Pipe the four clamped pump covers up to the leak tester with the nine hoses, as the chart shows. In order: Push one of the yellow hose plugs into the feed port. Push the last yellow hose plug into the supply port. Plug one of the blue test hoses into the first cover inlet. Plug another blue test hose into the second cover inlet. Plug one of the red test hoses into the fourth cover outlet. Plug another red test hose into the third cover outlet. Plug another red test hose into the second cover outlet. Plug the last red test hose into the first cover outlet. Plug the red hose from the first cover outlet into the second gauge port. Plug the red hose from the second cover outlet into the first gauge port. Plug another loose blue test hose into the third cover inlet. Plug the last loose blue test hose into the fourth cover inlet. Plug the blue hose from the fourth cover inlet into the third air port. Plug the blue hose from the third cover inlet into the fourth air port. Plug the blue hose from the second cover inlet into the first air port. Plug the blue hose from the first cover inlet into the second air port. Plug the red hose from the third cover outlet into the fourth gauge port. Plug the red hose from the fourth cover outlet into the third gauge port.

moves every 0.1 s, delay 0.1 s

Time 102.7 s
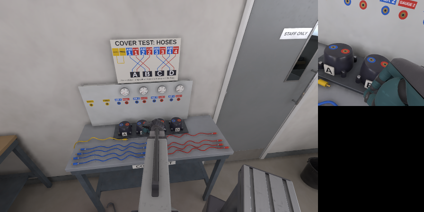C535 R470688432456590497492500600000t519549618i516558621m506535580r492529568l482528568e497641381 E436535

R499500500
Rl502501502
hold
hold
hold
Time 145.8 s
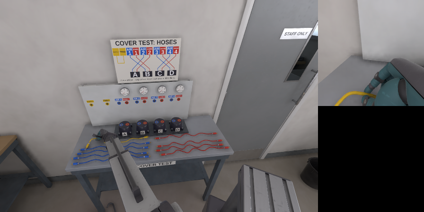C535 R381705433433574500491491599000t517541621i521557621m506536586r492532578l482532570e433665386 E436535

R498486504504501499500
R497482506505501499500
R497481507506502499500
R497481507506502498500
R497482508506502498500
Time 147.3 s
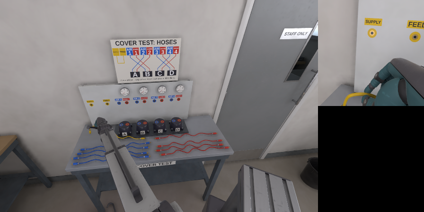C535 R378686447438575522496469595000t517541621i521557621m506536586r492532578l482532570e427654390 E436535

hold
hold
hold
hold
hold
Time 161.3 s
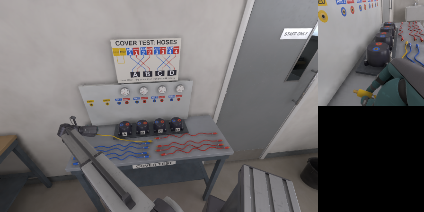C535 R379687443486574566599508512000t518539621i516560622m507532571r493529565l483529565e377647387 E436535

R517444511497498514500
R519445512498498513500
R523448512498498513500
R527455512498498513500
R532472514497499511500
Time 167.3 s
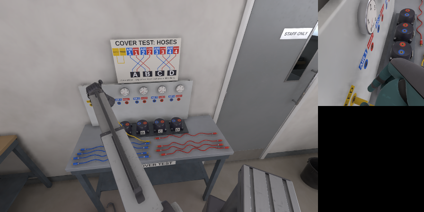C535 R403648469451569554585550513009t515528621i515567623m506536586r491532578l482531570e416604414 E436535

Rm499512515r498510516l499505511
Rm499513516r498511516l497508513
Rm499515515r499513515l496509513
Rm499517513r499515513l497510511
Rm499518511r499517512l499508508
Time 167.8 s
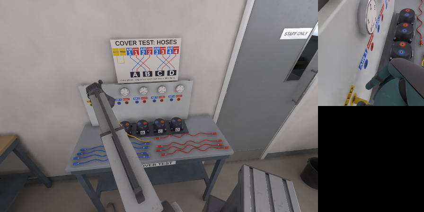C535 R403648469451569554585550513017t521527622i521569624m505549606r489543599l479538586e416604414 E436535

Rm500515509r499516510l499506507
Rm500510507r499512507l500504505
Rm500507505r500509506l500504505
Rm500506505r500507505l500504504
Rm500506504r500506504l499504504
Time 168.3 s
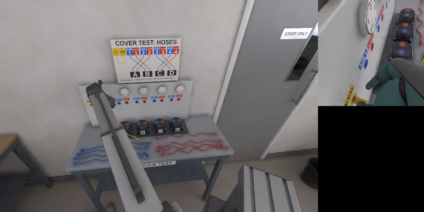C535 R403648469451569554585550513026t521527622i521569624m504567618r488563612l478546595e416604414 E436535

Rm500505503r500506504l499504504
R499500500501501499500r499506504l499504504
R497503498504504499500r499506503l500504503
R495506495508507500500l500505503
R493509494511509500500r500502501l499505503
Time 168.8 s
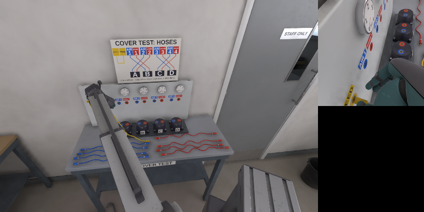C535 R402648469454567558586549512030t521527622i521569624m504574623r487573619l477553602e414605413 E436535

R492510493513510500500l499505503
R492512493514510500500l499505503
R493511493514509501500l499505502
R494510494512507501500l499506502
R494509496511505501500l498507502
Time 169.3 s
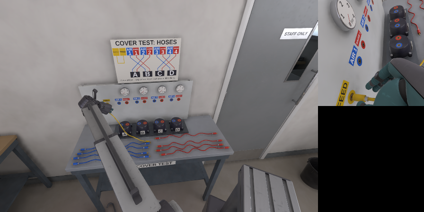C535 R399653466465550579587548509030t521527622i521569624m504574623r487574620l476561606e407617403 E436535

R495509499509504502500l498506501
R495509500509504502500l498507501
R495508501508504502500l498508501
R495508500507503501500
R497505500505501501500l498508500
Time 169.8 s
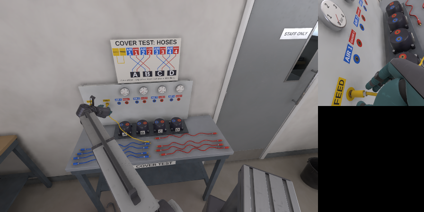C535 R397657466470535589586549510030t521527622i521569624m504574623r488574620l474569608e403627398 E436535

hold
hold
R500505500
R500507500
R500506500
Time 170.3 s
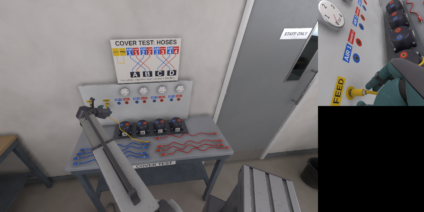C535 R397658466470532590586549512030t521527622i521569624m504574623r489574620l472572608e402630397 E436535

R500504499
R500504499
hold
Rt500507500i500496499
Rt501518498i500481496
hold
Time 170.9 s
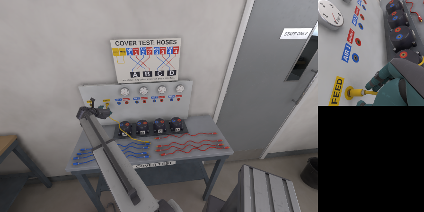C535 R397658466470532590586549512028t521528622i521568623m504574623r489572619l472572608e402630397 E436535

hold
hold
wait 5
R498502501
R498502504
R498501504
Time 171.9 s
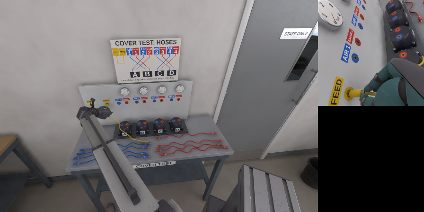C535 R397658466470532590586549511010t522541621i522559622m504574623r489572619l472572608e402631397 E436535

R498500504
R498499504t501504498i499489496
R498499505i498486495
R498499505t503507497i499486495
R499499505t504509496
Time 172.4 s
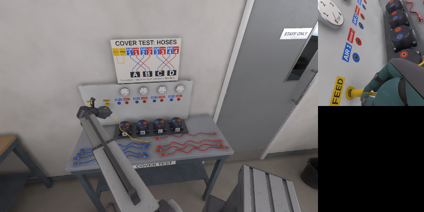C535 R397658467470532590586550511010t521542621i521559622m504574623r489573619l472573608e402630399 E436535

Rt506511495
R498500505500500500500t507513494
Rt508515492
Rt509518490
R499500505t509520488
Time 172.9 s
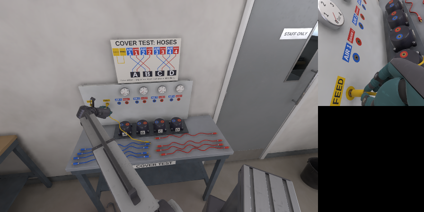C535 R397658467470533590586550510009t520543621i522559622m504574623r489573619l472573608e402630399 E436535

hold
hold
R500499505t498500501
R501499505t495498502
R501499506t492498503
R500499507t492498502
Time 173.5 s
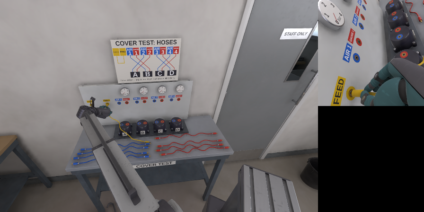C535 R397658467470533590586550511007t523545620i521558622m504574623r488574619l472573608e402630399 E436535

R498501508t494500501
R497502510t499502499
R496503510
R496503511t506502499
Rt511504498
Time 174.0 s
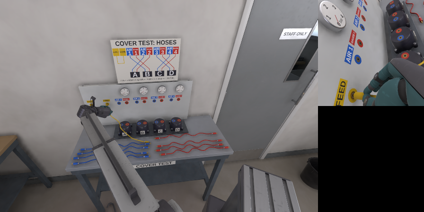C535 R397657468470532590586550510006t517543621i521554621m504574623r488575620l471575608e402629400 E436535

R496503511t514505497
Rt515508495
R496504510t508509495
Rt496504499
Rt490500502
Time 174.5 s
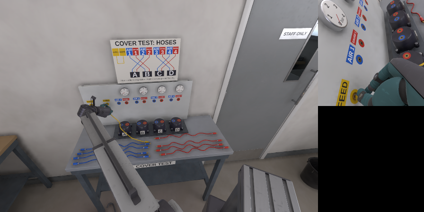C535 R397657470471532590586549510002t533546618i521551619m504574623r488575620l471575608e402629401 E436535

Rt490499502
hold
R492506504t492500500
R490508504
R489509505
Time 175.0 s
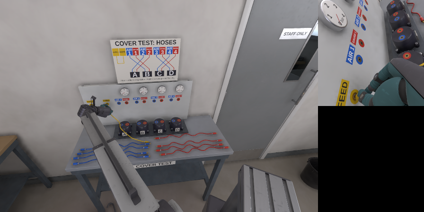C535 R397657470471532590586549510003t529544620i521551620m504574623r488575620l471575608e401630401 E436535

R489510507
R489510509
R488510511
R488510512
R488510513
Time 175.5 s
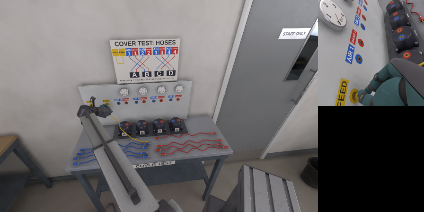C535 R396657471472532590586549510004t529544620i522551620m504574623r488575620l471575608e399631403 E436535

R488510513
R487510513
hold
hold
hold
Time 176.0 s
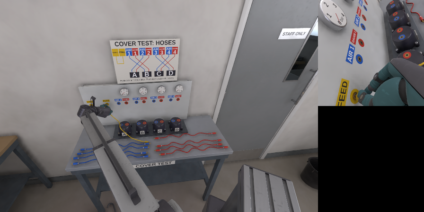C535 R396657472472532591586549510004t529543620i522551619m504574623r488575620l471575608e399631404 E436535

Rt493483503i501513503
Rt493483502i500510501
Ri499510501
Rt496491500i497510499
Rt498497500i498513500
Rt499499500i500512501
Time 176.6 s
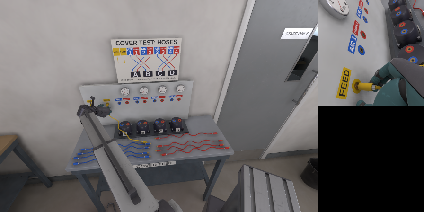C535 R392659472471533590586549510028t522527622i521565621m504574623r488574619l471574608e397630403 E436535

Rt501501500i501500501
Ri501492501
hold
Ri500496500
Ri500499500
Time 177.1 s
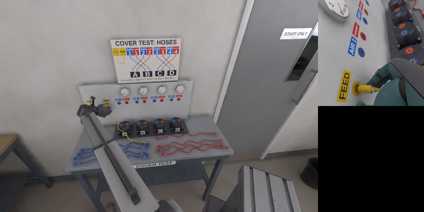C535 R394659472470533590586549511030t521526622i521568622m504574623r488573619l471573608e399631404 E436535

hold
R500502502
R501500497
R503499492
R505498489
R505498489
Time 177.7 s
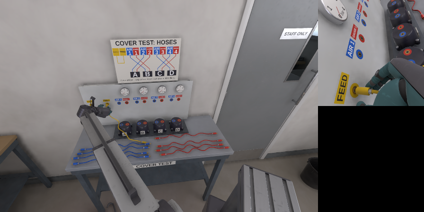C535 R395659470470533590586550511030t522526622i521567622m504574623r488574619l471574608e400631402 E436535

R503500490
R501503492
R501504495
hold
hold
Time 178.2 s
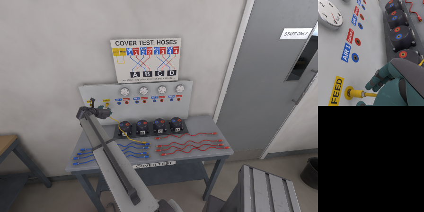C535 R397658466470532590586550511030t522526622i521567622m504574623r489573620l472573608e402630397 E436535

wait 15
R499502498
R497502497
hold
hold
hold
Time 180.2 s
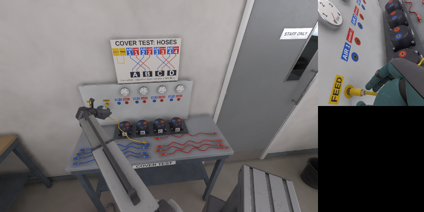C535 R396658465470532590586550511030t522526622i521567622m504574623r489573620l472573608e402630397 E436535

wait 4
Rt500503500i500493499
Rt500519498i500488498
Ri500488498
Ri499488497
hold
hold
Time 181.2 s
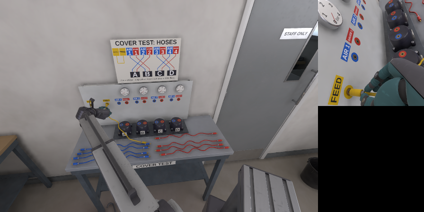C535 R396658465470532590586550511010t521542621i521560622m504574623r489573620l472573608e402630397 E436535

hold
hold
hold
Rt500484501i500508501
hold
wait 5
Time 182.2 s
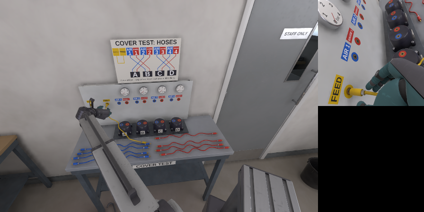C535 R396658465470532590586550511029t521527622i521568623m504574623r489573620l472573608e402630397 E436535

hold
hold
hold
hold
hold
hold
R499503499
R499504499
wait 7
Rt500511500i500490499
Rt501518498i500486498
Rt501517498i500485497
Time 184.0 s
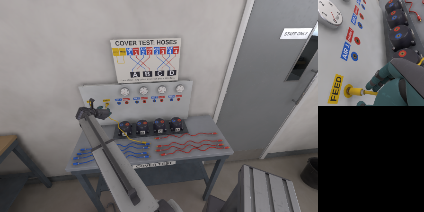C535 R396659465470532590586550511029t521527622i521568623m504574623r489573620l472573608e401631397 E436535

Ri500488497
hold
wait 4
R499502501
R498501504
R499500504
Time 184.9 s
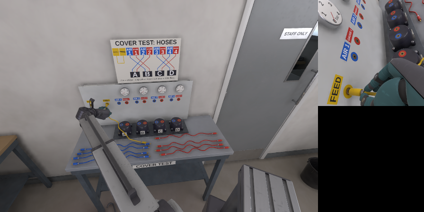C535 R396659466470532590586550511010t522542621i522560622m504574623r489572619l472573608e401631397 E436535

R500500504
R500499505
R501498505
Ri499489496
R501498505i500487496
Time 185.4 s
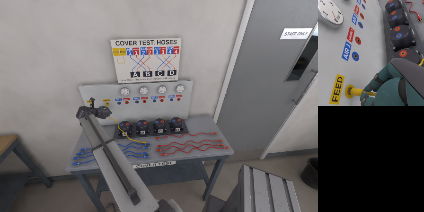C535 R396658467470533590586550511010t521542621i521560622m504574623r489572619l472573608e402630398 E436535

hold
Ri500487496
hold
hold
R500500504
R501499504
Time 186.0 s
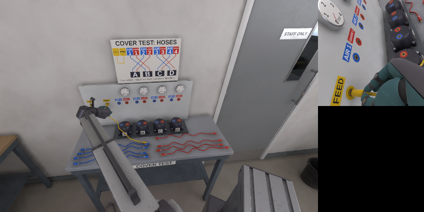C535 R397658467470532590586550511010t520542621i521560622m504574623r489573619l471573608e402630398 E436535

R501499505
R501499506
R500499508
R500500509
R499500510t505505499
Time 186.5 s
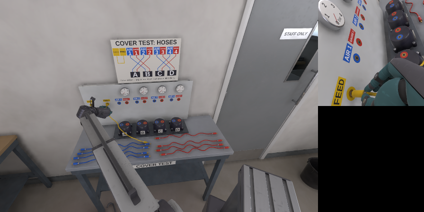C535 R397657467470533590586550511010t519542621i521559622m504574623r489573619l471573608e402629399 E436535

R499501510t507507498
R499501510t509509497
R498501510t511512495
R498501510t513515493
Rt514517491
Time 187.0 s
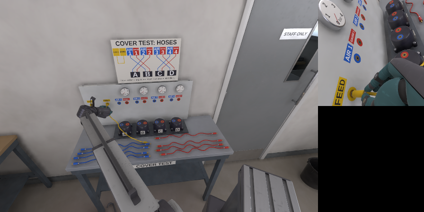C535 R397657468470533590586550510009t520543621i521560622m504574623r489573619l471573608e402629400 E436535

hold
hold
Rt496499500
R500501511t488499500
Rt479498500
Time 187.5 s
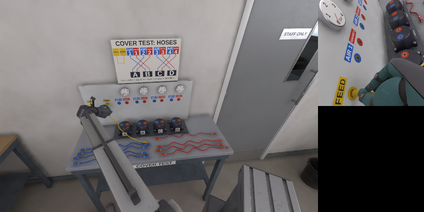C535 R397657468471532590586550510006t530546619i521559622m504574623r488574619l471574608e402630400 E436535

R497501510t476502497
R496502510t478507495
Rt484509494
hold
R496508506
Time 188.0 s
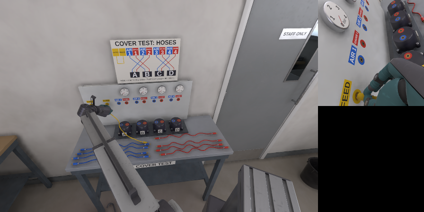C535 R397656470470532590586550511006t515543619i521553620m504574623r488576620l470576607e401629402 E436535

hold
hold
Rt511503500
Rt516502500
hold
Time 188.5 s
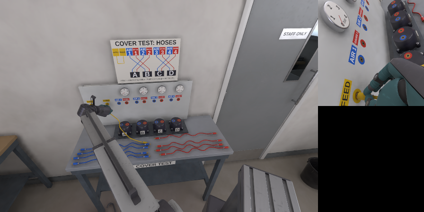C535 R397656470470532590586550511006t514543618i522553620m504574623r488576620l470577607e401629402 E436535

Rt513503498
Rt498505498
Rt491505498
Rt492486504i501513503
Rt494484504i500510502
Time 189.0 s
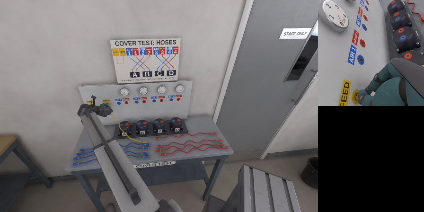C535 R397656470471532590586549511005t528543619i521551620m504574623r488575620l470576608e401629402 E436535

Ri499510501
Ri498510501
Ri497514502
Ri497522504
Ri498523504
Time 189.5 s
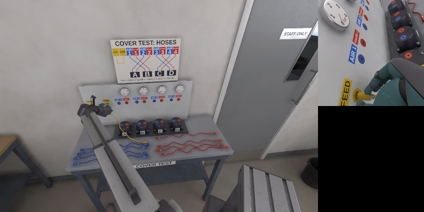C535 R397656471471532590586549511023t522527623i521556619m504574623r488575620l470576607e401629402 E436535

Ri502514502
Ri503499501
Ri502492500
Ri501489499
Ri500493499
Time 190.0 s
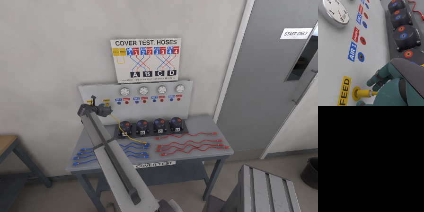C535 R397657471470533590586550511033t522527623i521575624m504574623r488574619l470576608e402629402 E436535

hold
R499500497
R500501491
R499502488
R498505489
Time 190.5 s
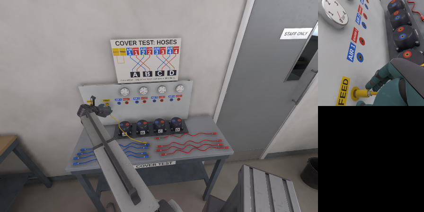C535 R397657469470533590586550511029t522527623i521568623m504574623r488574620l470575608e402629400 E436535

R497506492
hold
hold
hold
hold
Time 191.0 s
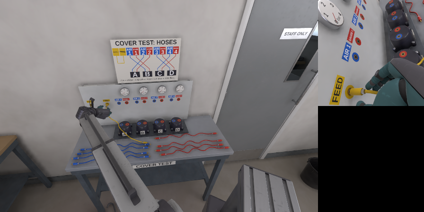C535 R396658466470532590586550511029t522527623i521568623m504574623r489573620l471574608e401630397 E436535

hold
hold
hold
Rt500518497i500488498
Ri500486498
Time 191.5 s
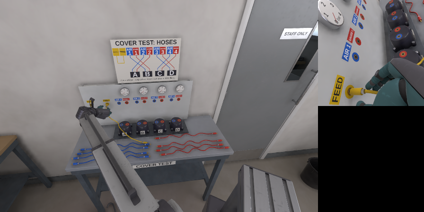C535 R396658466470532590586549511029t522527623i521568623m504574623r489573620l471574608e402630397 E436535

Ri499486497
Ri499488497
hold
hold
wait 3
R498502501
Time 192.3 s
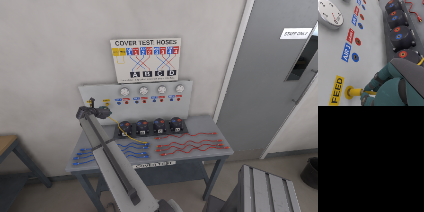C535 R396658466470532590586550511010t522543620i521561622m504574623r489572620l472573608e402630397 E436535

R498502504
R498502505
R498501504
R498500505
hold
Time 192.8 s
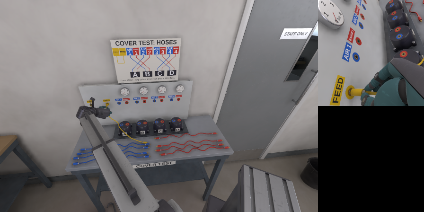C535 R396658467470533590586550511010t521543620i521561622m504574623r489572620l472573608e401630399 E436535

R498500505t501502500i500484495
Ri499480493
R499500505
hold
hold
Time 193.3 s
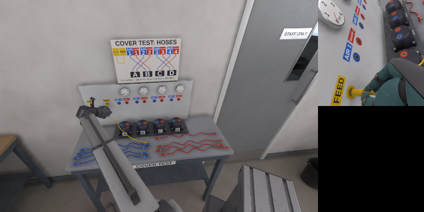C535 R396658467470533590586550510009t520543620i521560622m504574623r489573620l472574608e401630399 E436535

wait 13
R499500503
R500499503
hold
R500499504i500481493
R500499506
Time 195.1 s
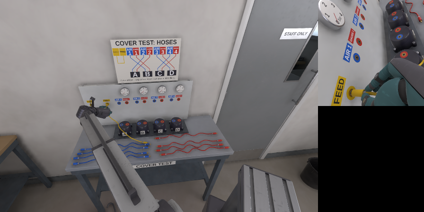C535 R397658467470533590586550511009t520543620i520560622m504574623r489573620l471574608e402629398 E436535

R500499508
R499500509
R499500510
R499500510
R498500511t504504500
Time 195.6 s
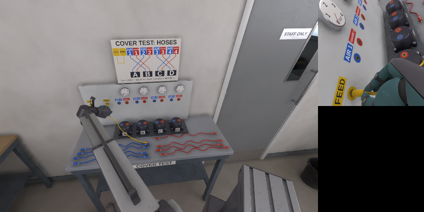C535 R397657468470533590586550510009t520543620i521560622m504574623r489573620l471574608e402629400 E436535

Rt506506499
Rt508509497
Rt509512495
Rt510515493
Rt511517491
hold
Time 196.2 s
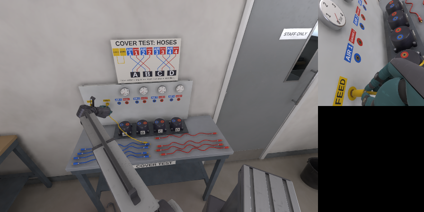C535 R397657468471533590586550510009t520544620i521561622m504574623r489573620l471574608e402629400 E436535

R499500511
hold
hold
R498500510t502501500
Rt503502500
